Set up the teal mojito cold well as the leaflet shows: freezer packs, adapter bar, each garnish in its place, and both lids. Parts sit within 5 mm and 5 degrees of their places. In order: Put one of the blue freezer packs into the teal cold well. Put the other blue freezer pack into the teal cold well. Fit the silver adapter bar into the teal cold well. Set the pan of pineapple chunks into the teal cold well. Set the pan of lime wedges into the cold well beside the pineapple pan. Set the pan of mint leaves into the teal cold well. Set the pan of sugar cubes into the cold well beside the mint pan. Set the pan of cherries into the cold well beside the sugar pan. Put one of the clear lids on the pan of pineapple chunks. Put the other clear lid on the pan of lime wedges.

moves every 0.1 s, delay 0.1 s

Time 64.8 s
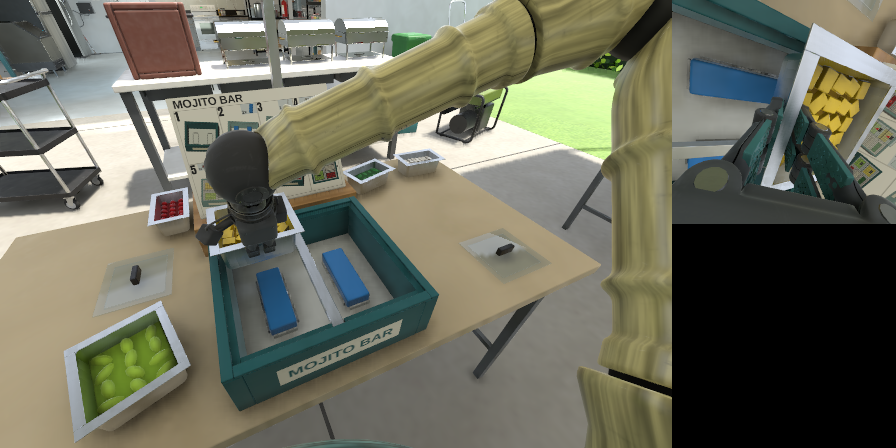C539 R462589346483590541463456582013e585498341 E492539

R500498500
hold
R500498500502501501500
R500498499503501501500
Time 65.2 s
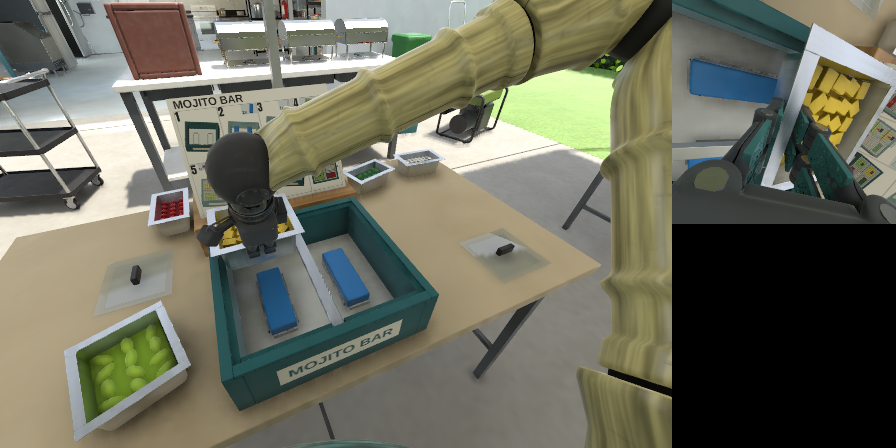C539 R462589346483589541464455582013e584498341 E492539

R500501499
R501507500
R502516500502500501500
R501525499503499501500
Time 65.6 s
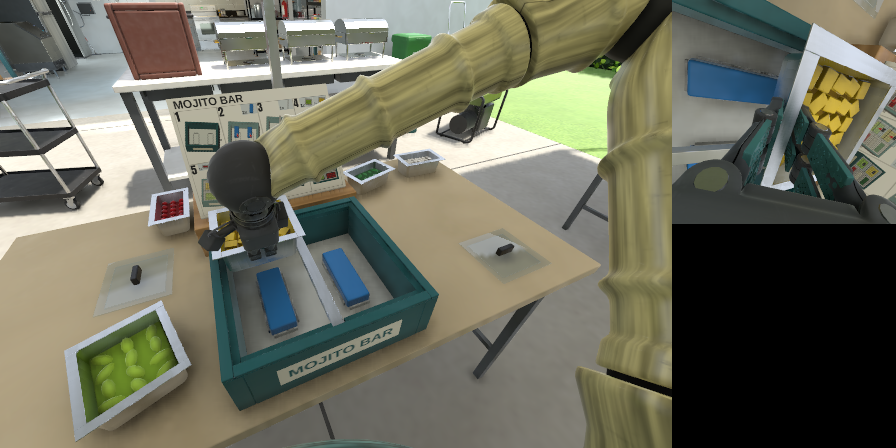C539 R463594346483589543464454581013e583499342 E492539

R501529498
R501528498502500500500
R501522499
R501515499
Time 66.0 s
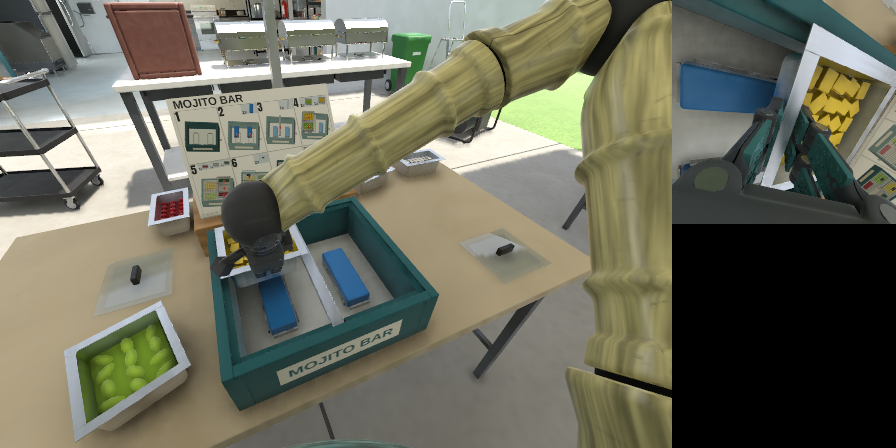C539 R463606346482588544464453581013e579503346 E492539

R500508499
R499504500e498506505
R498502500e498505504
R498501500e497502501
